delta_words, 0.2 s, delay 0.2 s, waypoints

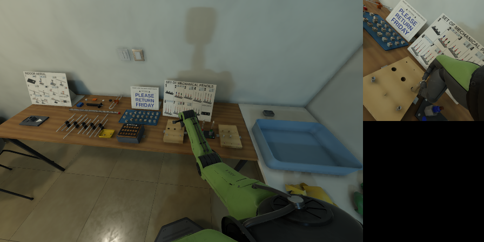R 0 640 602, -2 100 8, -19 -9 98, 0, tips 17 36 106, 19 55 108, 7 45 65, -10 42 58. Base. Head -17 45. Camera 737, 0 71 70, 100 0 0

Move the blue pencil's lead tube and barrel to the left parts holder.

R up 1 tipaway 0 open 9t500494501i499509500m500499505r500499505 B500500500
